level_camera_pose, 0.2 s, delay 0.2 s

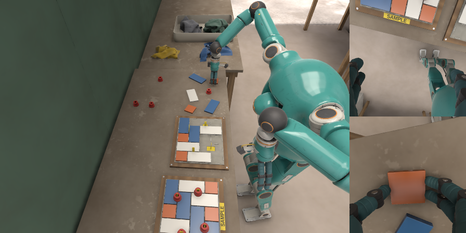R 214 979 1272, 2 100 -1, -22 -1 -97, 50, tips 0 -34 145, 12 33 146, -12 33 146. L 240 711 432, 0 100 0, -9 0 100, 126, tips 0 75 145, 12 -74 147, -12 -74 147. Base. Camera 995, -4 72 69, 100 5 0
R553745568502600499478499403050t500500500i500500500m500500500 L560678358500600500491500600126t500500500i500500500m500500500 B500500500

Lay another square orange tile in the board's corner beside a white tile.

R553740565502600499471500404035t500508499i500493499m500492499
